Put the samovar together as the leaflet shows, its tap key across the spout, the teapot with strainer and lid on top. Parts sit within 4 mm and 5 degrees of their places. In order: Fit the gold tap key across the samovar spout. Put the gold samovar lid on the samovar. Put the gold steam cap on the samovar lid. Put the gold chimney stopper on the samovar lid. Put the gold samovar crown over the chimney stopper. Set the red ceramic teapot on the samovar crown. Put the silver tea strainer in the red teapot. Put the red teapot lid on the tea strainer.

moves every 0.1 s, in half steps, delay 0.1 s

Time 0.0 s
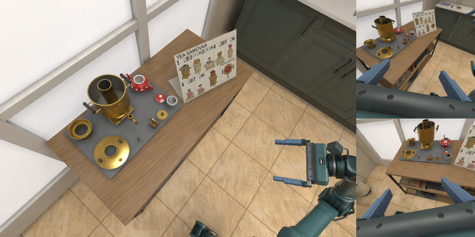C565 R592640279422559522528500596110e663674248 L493638188514548587597513478110e466666092

hold
R500496500 L500496500
R500486500e500486500 L500486500e500486500
R500474500e500472498 L500474500e500472498
R500462500e500460498 L500462500e500460498
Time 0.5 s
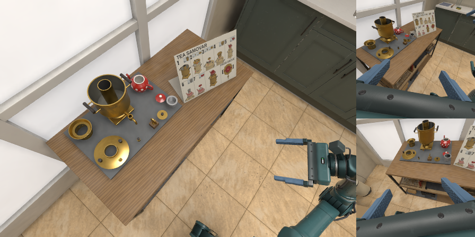C565 R592637279422559522528501596110e663671248 L493634188514548587597513478110e466663093

R500452500e500454500 L500452500e500454500
R500444500e498448506 L500444500e500448504
R500452500e498454506 L500452500e498454502
R500458500e500458502 L500458500e498458500
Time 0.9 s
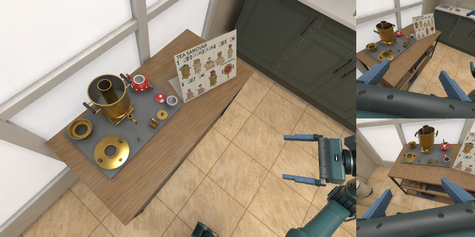C565 R592627279422559522528500596110e662663248 L493624188514548587597513478110e466654093

R500456500e500456500 L500456500e500458502
R500462500e500462498 L500462500e500464500
R500462500e500464500 L500464500e500462500
R500458500e500458500 L500458500e500458498
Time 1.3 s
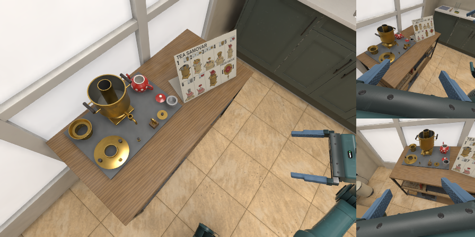C565 R592618279422559522528500596110e662654249 L493616188514548587597513478110e466645093

R500462500e500460500 L500460500e500460500
R500464500e500464498 L500464500e500464500
R500460500e500460498 L500460500e500460500
R500462500e502460496 L500462500e500460498
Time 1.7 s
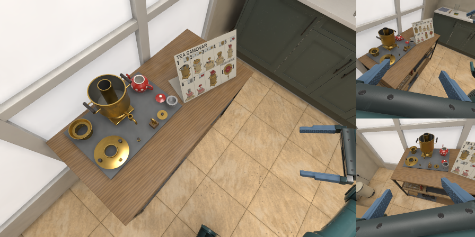C565 R592609279422559522528500596110e662645249 L493607188514548587597513478110e466636093

R500472500e505466492 L500472500e500466494
R500484500e505482492 L500486500
Re500496500
hold
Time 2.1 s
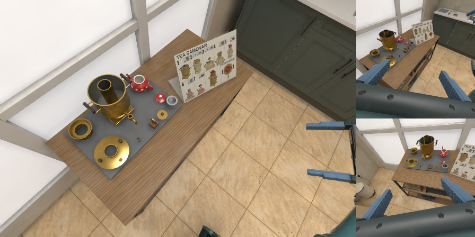C565 R592604279422559522528500596110e663638247 L493602188514548587597513478110e466629092

hold
hold
L500498500
B501499501
B504495505
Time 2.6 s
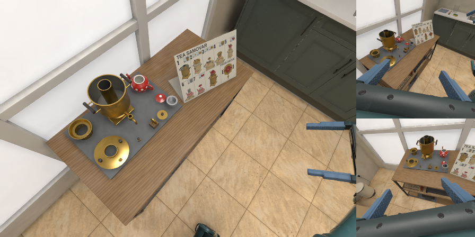C565 R592604279422559522528500596110e663638248 L493601188514548587597513478110e466630092

B509489510
B515484516
B520479521
B523475525
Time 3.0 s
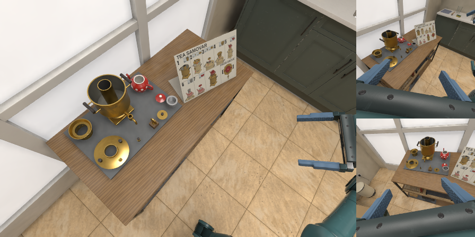C565 R585604286421559519524500597110e659638255 L490601192510548587597513481110e467629094

B526471528
B529469530
B531467533
B532466534
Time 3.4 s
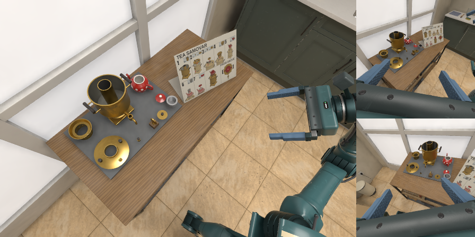C565 R569604303420559512515500599110e645638278 L482601201503548588599513490110e467629101

B532465534
B532466534
B530468532
B528470530
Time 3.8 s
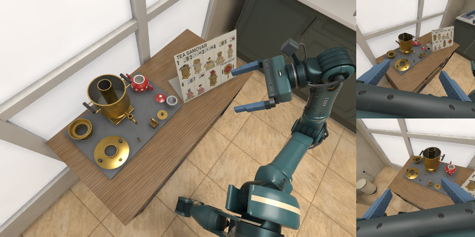C565 R547604321419559504505501600110e625638304 L472601210493548588599513500110e467629110

B525473527
B521477523
B517482518
B512487513
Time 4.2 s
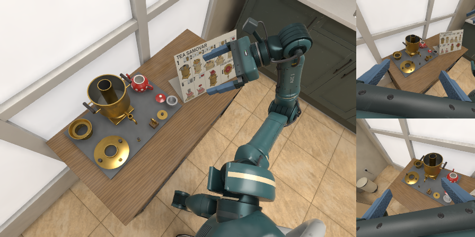C565 R529604333419559497497501600110e608638323 L463602216487548587599513508110e467629116

B507492508
hold
hold
hold
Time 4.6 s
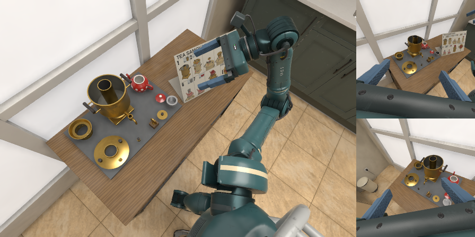C565 R525604336419559496495501600110e602638329 L461601218485548586599513510110e466629118

hold
hold
hold
R500498500
R496496500504500500500
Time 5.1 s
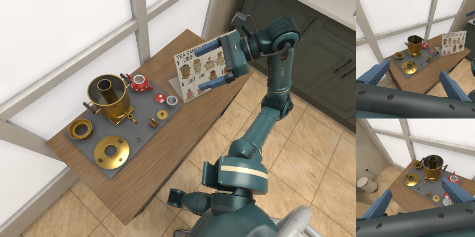C565 R525604336419559496495500600110e602638329 L461601218485548587599513510110e467629118

R492492501508500501500
R490488501510502499500
R488484501514502499500
R484480501518502501500
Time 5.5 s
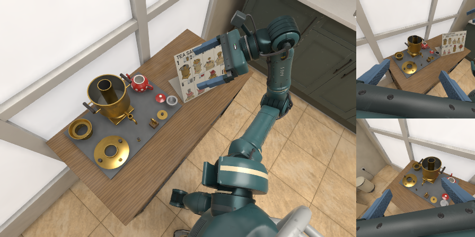C565 R523602336419559499496495600110e601636330 L461601218485548587599513510110e467629118

R478476498520502502500
R476472498522502504500
R472468498526502504500
R470464498528502506500
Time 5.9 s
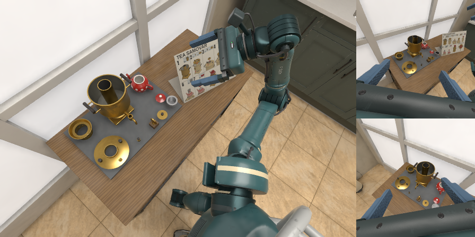C565 R519597336419558509497480598110e597632333 L461601218485548587599513510110e467629118

R466460495529502508500
R464456493529500510500
R465452489531500512500
R465450487531500514500e458482519
